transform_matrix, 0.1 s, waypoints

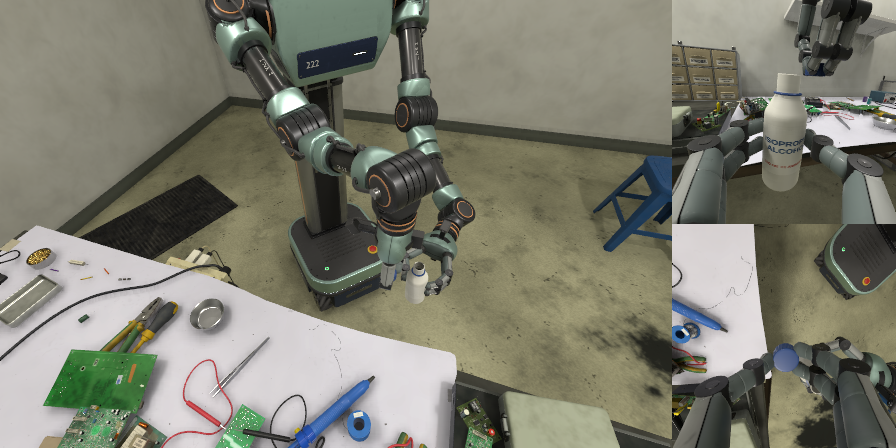R 647 -149 188, -3 3 -100, -73 69 4, 17, tips 0 -17 144, 12 18 146, -12 16 145. L 647 -73 107, 50 -86 0, -86 -50 0, 36, tips 0 27 145, 12 -26 146, -12 -27 146. Camera 920 -360 688, -64 25 -72, 42 90 -6
right matrix: -0.687 -0.726 -0.030 0.647 -0.727 0.686 0.032 -0.149 -0.003 0.044 -0.999 0.188; gripper: 0.017; thumb: 0.000 -0.017 0.144; index: 0.012 0.018 0.146; middle: -0.012 0.016 0.145
left matrix: 0.000 -0.865 0.503 0.647 -0.005 -0.503 -0.865 -0.073 1.000 -0.003 -0.004 0.107; gripper: 0.036; thumb: 0.000 0.027 0.145; index: 0.012 -0.026 0.146; middle: -0.012 -0.027 0.146

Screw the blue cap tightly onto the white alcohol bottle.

right matrix: -0.687 -0.725 -0.038 0.651 -0.726 0.686 0.040 -0.082 -0.003 0.055 -0.998 0.194; gripper: 0.003; thumb: 0.000 -0.002 0.138; index: 0.012 0.004 0.141; middle: -0.012 0.005 0.141
left matrix: 0.000 -0.865 0.502 0.646 -0.004 -0.502 -0.865 -0.073 1.000 -0.003 -0.004 0.108; gripper: 0.022; thumb: 0.000 0.002 0.135; index: 0.012 -0.005 0.139; middle: -0.012 -0.004 0.139
